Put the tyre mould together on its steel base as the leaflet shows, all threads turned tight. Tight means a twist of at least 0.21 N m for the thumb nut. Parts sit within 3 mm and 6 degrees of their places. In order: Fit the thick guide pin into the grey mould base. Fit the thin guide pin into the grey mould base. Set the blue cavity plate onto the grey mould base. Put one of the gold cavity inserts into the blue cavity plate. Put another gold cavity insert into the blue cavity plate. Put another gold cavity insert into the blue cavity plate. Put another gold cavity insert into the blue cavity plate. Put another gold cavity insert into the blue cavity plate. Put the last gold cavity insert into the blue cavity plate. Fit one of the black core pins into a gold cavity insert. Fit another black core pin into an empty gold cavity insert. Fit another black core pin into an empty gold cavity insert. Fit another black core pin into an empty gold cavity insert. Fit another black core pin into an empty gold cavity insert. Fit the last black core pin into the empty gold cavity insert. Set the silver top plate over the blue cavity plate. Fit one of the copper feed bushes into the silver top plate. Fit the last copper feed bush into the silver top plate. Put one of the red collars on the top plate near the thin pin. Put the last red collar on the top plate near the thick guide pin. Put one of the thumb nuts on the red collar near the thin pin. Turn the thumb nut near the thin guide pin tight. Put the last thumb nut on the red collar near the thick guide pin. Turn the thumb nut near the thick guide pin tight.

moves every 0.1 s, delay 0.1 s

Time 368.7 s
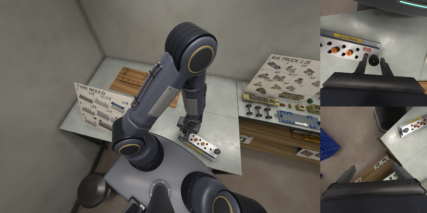C562 R638609246500600500438500579110e574533203 L535682305500600499406500535039e515548311 E535561

L498500500501460500500
L499500500501480500500
L499499499500494500500
hold
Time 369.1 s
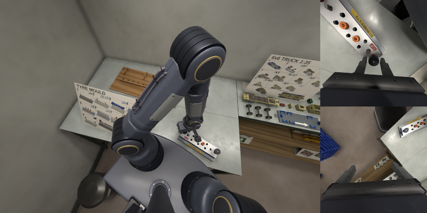C562 R638609246500600500438500579110e574533203 L535682305500600500402500479039e517547305 E535561

hold
L499500500500501499461
hold
hold
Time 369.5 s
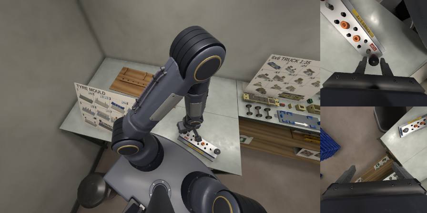C562 R638609246500600500438500579110e574533203 L535682305500600500402500478039e517547306 E535561

hold
hold
hold
L499500500500510500500
L499500500500530500500
